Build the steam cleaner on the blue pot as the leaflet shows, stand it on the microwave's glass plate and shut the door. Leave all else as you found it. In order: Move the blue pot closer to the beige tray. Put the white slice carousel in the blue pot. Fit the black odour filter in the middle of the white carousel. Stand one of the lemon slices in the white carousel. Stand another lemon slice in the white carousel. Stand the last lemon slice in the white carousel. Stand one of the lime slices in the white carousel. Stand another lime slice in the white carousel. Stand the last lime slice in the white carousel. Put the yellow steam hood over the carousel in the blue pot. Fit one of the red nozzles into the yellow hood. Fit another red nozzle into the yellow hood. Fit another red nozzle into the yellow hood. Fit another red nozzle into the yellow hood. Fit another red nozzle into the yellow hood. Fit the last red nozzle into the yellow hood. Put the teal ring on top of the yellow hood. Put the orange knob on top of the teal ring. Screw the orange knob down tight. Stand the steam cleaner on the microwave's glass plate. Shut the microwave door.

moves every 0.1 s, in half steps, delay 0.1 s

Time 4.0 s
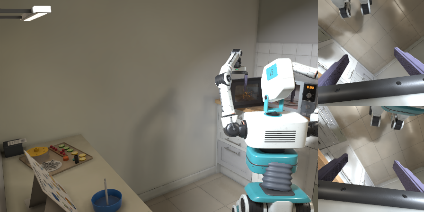C515 R710622693500600500400500506128e762578644 L634605715500600500400500506128e599574659

hold
B500500506
B500500520
B500500538
R497500501 L496500500 B500500551
B500500555
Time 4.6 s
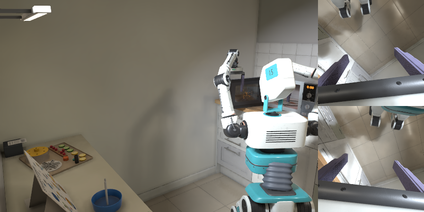C515 R703622696500600500400500498128e759578650 L626605712500600500400500498128e596574655

B500500551
B500500539
B500500521
B501500506
R503500499 L504500500 B503500504
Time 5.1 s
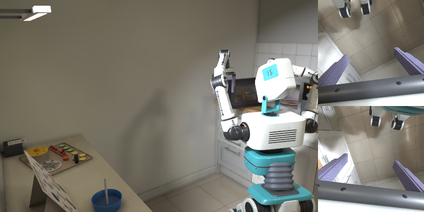C515 R690622701500600500401500483128e751578665 L611605705500600500401500483128e589574643

B506500510
B510500517
B514500522
R499500502 B517501528
L499500502 B519501533
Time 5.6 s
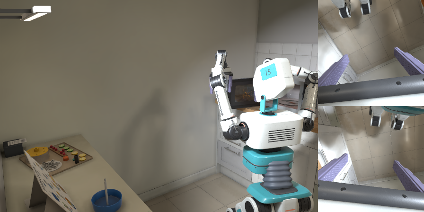C515 R684622707500600500403500478128e748578673 L605605707500600500403500478128e587574643

B522501538
B525501543
B528501547
L497502501 B530501552
L498500499 B532502556
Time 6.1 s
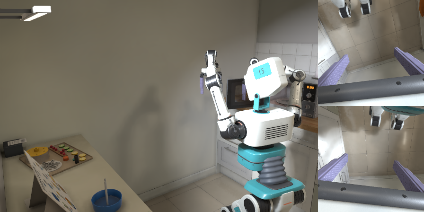C515 R664622722500600500408500462128e734578697 L587605709500600500408500462128e580574643

R497500501 L498500499 B535502560
B537502564
B539502568
B541503571
B543503573
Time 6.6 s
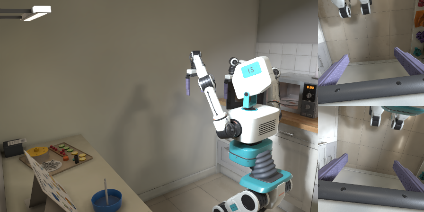C515 R631622737500600500420500440128e706578730 L559605706500600500420500440128e569574641

L498500499 B544503575
B546503578
B547503580
B547504581
B548504582
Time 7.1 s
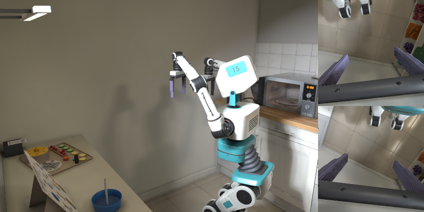C515 R587622745500600500441500419128e661578760 L527605693500600500441500419128e556574634

B548504584
B548504584
B549504583
B549503583
B548503583
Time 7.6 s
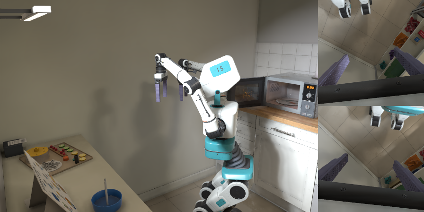C515 R539622738500600500470500405128e604578776 L499605670500600500470500405128e546574623

B547504582
B546504580
B545503578
B544503576
B543503573
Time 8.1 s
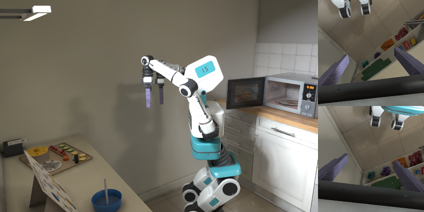C515 R498622717500600500501500400128e548578773 L481605640500600500501500400128e539574610

B541503570
B539502567
B537502564
B535502561
B533502556
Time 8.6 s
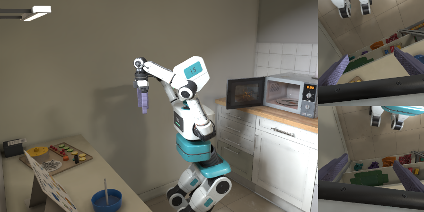C515 R469622690500600500527500404128e502578757 L473605612500600500527500404128e537574598

B531501552
B528501548
B525501543
R502500501 B522501538
L499500502 B519501533
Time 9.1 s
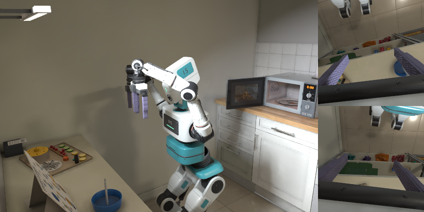C515 R453622667500600500545500411128e472578738 L472605590500600500545500411128e538574588

B516500527
B513500522
B510500517
B507500512
R501500503 B503500506
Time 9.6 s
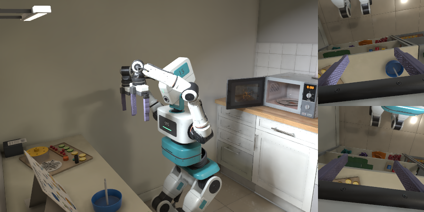C515 R448622655500600500553500415128e458578726 L473605580500600500553500415128e539574584

R501500503
hold
hold
hold
hold
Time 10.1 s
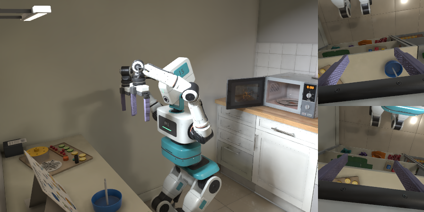C515 R447622654500600500553500415128e457578725 L473605580500600500553500415128e539574583

R500494500e500494500 L500494500e500494500
R500482500e500482500 L500482500e500482500
R500470500e500468500 L500470500e500468500
R500460500e500460500 L500460500e500460500
R500450500e501458498 L500450500e496458502
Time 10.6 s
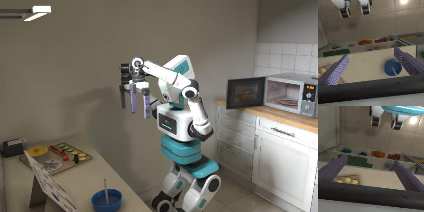C515 R447616654500600500553500415128e457574725 L473600580500600500553500415128e539570584

R500448500e502458497 L500448500e494456513
R500456500e501460498 L500456500e499458509
R500460500e500460500 L502460501e501460503
R500462500e500460500 L500460500e502460501
R500460500e500460500 L500460500e499458502
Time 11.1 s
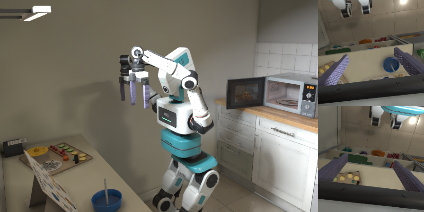C515 R447603654500600500553500415128e457563724 L473587580500600500553500415128e538558585

R500460500e500460500 L500460500e500460500
R500460500e500460500 L500460500e501460498
R500462500e499460502 L500462500e500460496
R500462500e500460500 L500462500e499460497
R500462500e500460500 L500462500e501460498
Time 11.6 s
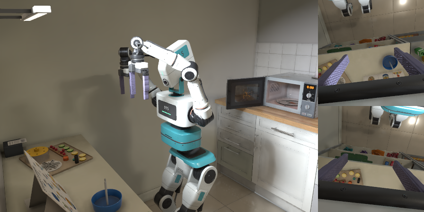C515 R447592654500600500553500415128e457551724 L473576580500600500553500415128e538547585

R500458500e500460500 L500460500e501460503
R500460500e500460500 L500460500e499460502
R500468500e499462502 L500466500e502464489
R500478500e498466503 L500478500e507466485
L500490500
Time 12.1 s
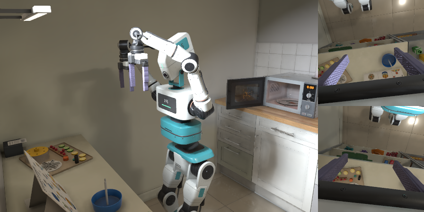C515 R447582654500600500553500415128e457540724 L473566580500600500553500415128e538536584

R500498500
hold
hold
hold
L498500499
L498504496
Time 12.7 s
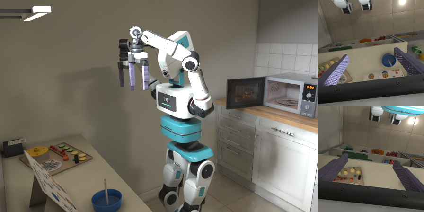C515 R447582654500600500553500415128e457538725 L473565580500600500553500415128e539534583

L498508489497500501500
L497514482496502500500
L495520475494504498500
L492528469491504499500
L492534461488506500500
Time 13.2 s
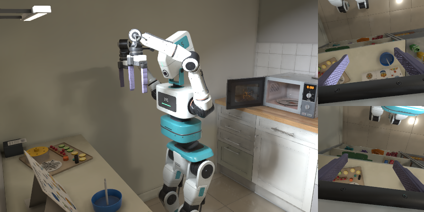C515 R447581654500600500553500415128e457538725 L472569575501600496552496414128e539534582

L491540454487508499500
L490546449485510497500e504512472
L488550445484512499500e507514467
L487554439481516500500e509514468
L488558438479520499500e509514468
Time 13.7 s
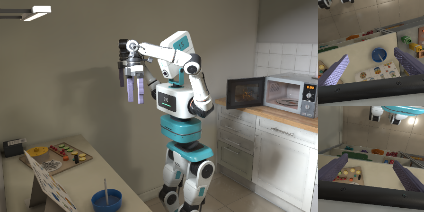C515 R447581654500600500553500415128e457538725 L469582561501598482543483411128e540537575

L486562436477524499500e510518466
L483564437475528498500e512520463
L480564442475534498500e513522461
L476566449474540500500e516524460
L475568458474546500500e519528460
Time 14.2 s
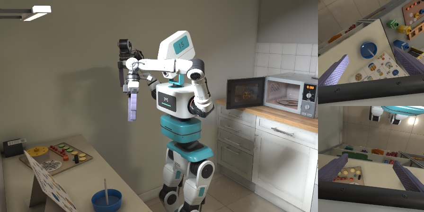C515 R447581654500600500553500415128e457538725 L465600544495592461517462409128e543542565

L470568469476552501500e520530458
L465566485476556504500e521532459
L457572508480560509500e524538456
L450580534495558518500e527548451
L447582556518544528500e530552450
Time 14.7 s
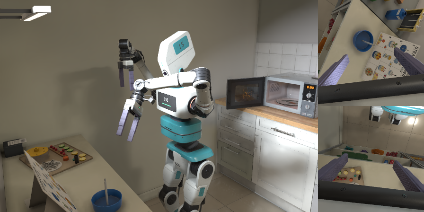C515 R447581654500600500553500415128e457538725 L455620541466581452473443422128e548551554

L451572566538524536500e527554453
L450550563551510540500e528552461
L446520555550508541500e527546470
L440486545540512545500e525538476
L439454537531518548500e524528482
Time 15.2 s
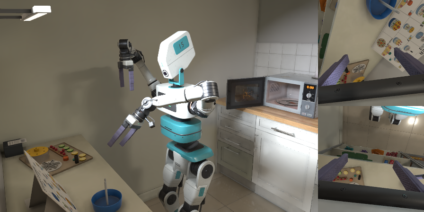C515 R447581654500600500553500415128e457538725 L440633557431572490474463411128e555564543

L439428532518524550500e518520487
L445412531504530553500e509512494
L455404540491538551500e503504499
L470414554479544544500e493496503
L485436564473546535500e487490506
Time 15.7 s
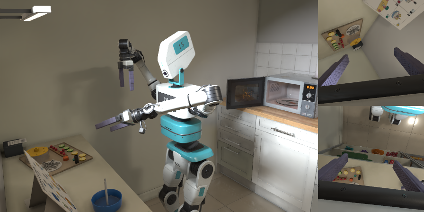C515 R447582654500600500553500415128e457538725 L425612568408534520465454418128e558568540

L501460569468548524500e484488506
L512484570466548516500e484488506
L524508566463548510500e485488509
L534526558462548504500e485488509
L543542544462544497500e484486511
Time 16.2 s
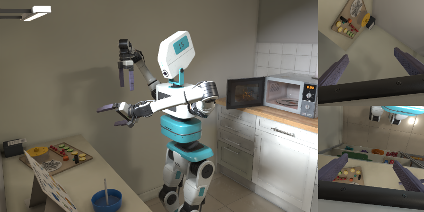C515 R447582654500600500553500415128e457538725 L428607587420531551446426459128e554565542

L549556531460542491500e485484512
L553564513461540487500e485486512
L556568498460536481500e485486512
L557570482459530479500e485486512
L556568465459526479500e485486512
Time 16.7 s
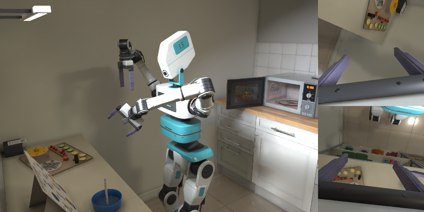C515 R447581654500600500553500415128e457538725 L442623591447560560431429511128e550561545

L556564453460524477500e488486511
L553556444461520475500e486488510
L550548437461514475500e488488511
L546540432462512478500e490488512
L543530430464510479500e491490511
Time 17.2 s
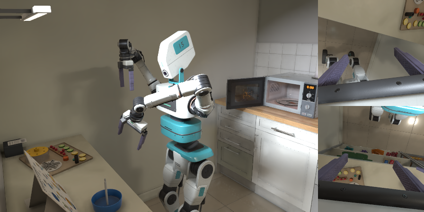C515 R447581654500600500553500415128e457538725 L458639576474588539423457547128e547558548

L539522432468506479500e490492508
L535514434471504482500e490492508
L530508438472504484500e492492509
L525504447475502487500e493494507
L520500454479500489500e494494506
